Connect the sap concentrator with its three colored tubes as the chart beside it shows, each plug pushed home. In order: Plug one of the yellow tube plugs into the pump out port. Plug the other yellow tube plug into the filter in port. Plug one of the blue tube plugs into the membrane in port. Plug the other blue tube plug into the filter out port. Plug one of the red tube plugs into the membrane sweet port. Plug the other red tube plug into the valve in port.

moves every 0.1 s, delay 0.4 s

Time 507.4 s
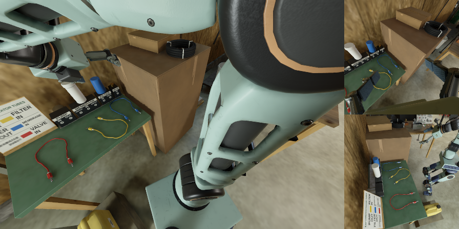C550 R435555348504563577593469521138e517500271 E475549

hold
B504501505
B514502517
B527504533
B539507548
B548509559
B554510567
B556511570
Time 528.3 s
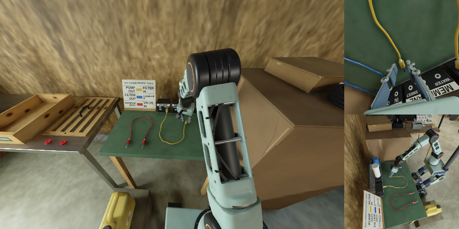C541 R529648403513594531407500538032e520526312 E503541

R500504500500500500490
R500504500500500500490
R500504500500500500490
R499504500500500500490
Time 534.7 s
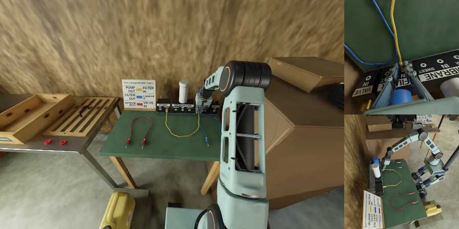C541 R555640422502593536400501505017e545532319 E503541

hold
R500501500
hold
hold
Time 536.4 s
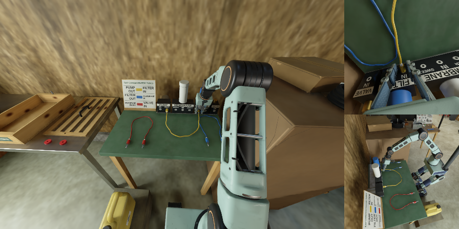C541 R555639420502594535400500506032e545531318 E503541

R513495478498536500500
R513499480498539500500
R513501481499540500500
R514501481499539500500
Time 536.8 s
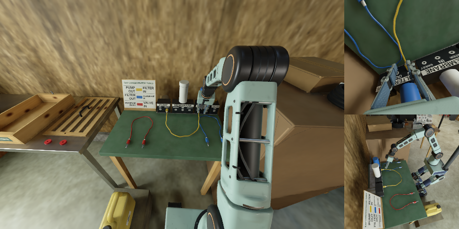C541 R557630409510593534404500528032e539522309 E503541

R514502480499540500500
R513502481499539500500
R513501481499539500500
R513501481499540500500
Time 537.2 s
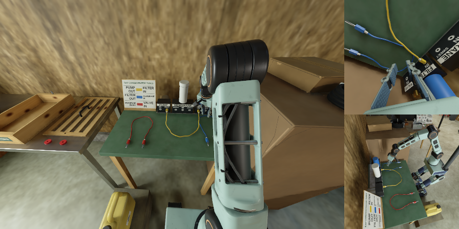C541 R562628400525594523434499575032e528521307 E503541

R512501481499540501500
R512501481499539501500
R513501481499538500500
R513502481500539500500
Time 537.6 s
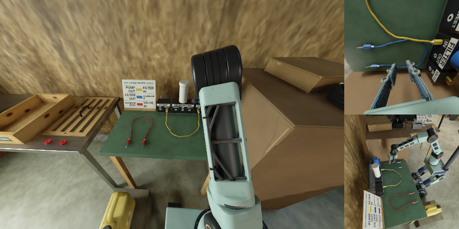C541 R568629391533594505486499599032e522525311 E503541

R513502481500540500500
R512501481500539501500
R512503482500539501500
R512505481500538501500
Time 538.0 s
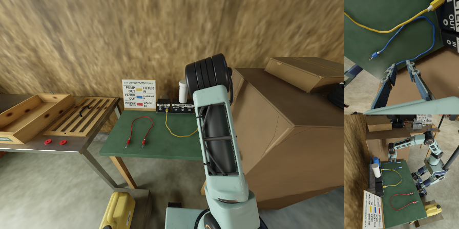C541 R573629383529595486544500590032e521530317 E503541

R511508483500535500500
R510511485500532500500
R507513489500524500500
R505512492500516500500
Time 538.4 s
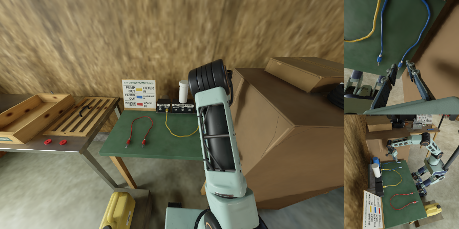C541 R578630375516595473587500550032e525534321 E503541

R503510496500509500500
R501507498500504500500
R500503499500501500500
hold
